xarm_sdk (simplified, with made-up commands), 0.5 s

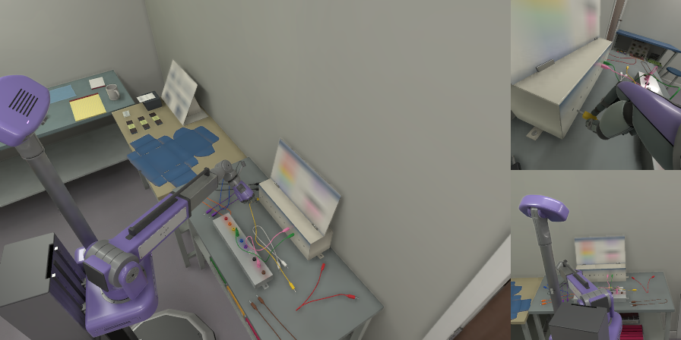R 658 349 80, 40 9 -91, 22 -98 0, 0, tips 17 39 123, 16 60 122, 7 33 70, -8 29 63, -17 31 56. Base. Camera 335 -735 1392, 21 68 -70, 95 -32 -3
arm.set_servo_cartesian([657.5, 349.1, 80.4, -179.9, -24.5, 12.7])
arm.set_gripper_position(0)
arm.move_thumb(16.9, 38.5, 123.1)
arm.move_index(16.5, 59.9, 121.9)
arm.move_middle(6.6, 32.7, 69.9)
arm.move_ring(-7.7, 28.9, 63.0)
arm.move_little(-17.5, 30.6, 55.7)
base.move(0.0, 0.0, 0.0)

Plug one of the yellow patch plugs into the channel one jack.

arm.set_servo_cartesian([659.8, 348.2, 81.0, -179.9, -23.0, 13.7])
arm.move_thumb(17.9, 56.5, 115.1)
arm.move_index(18.6, 44.8, 117.9)
arm.move_middle(6.6, 32.6, 70.0)
arm.move_ring(-8.3, 29.3, 62.6)
arm.move_little(-16.9, 30.5, 56.2)
base.move(0.0, -0.1, 0.0)
